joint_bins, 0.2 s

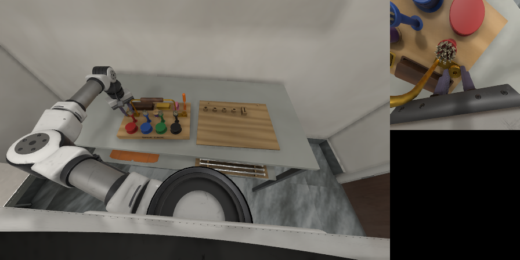R joints -80 94 97 77 84 84 135, 697 401 62, 0 -1 -100, -74 67 -1, 26. Torso joints 579. Base. Head 4 56. Camera 241 5 598, 56 4 -83, 7 -100 0

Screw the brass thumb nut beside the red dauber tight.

128 128 129 128 128 127 115 96 128 128 128 128 128 128
